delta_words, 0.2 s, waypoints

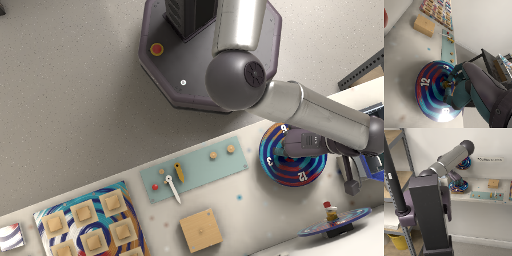R 244 1269 106, 0 100 0, -100 0 2, 8, tips 14 31 106, 19 62 108, 7 45 62, -10 42 56, -22 42 51. Base. Camera 1320, 1 99 13, 100 -1 0

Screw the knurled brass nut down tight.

R down 2 tipaway 0 open 8t500493502i499506500m500500501r500499500l500500500 B499500500
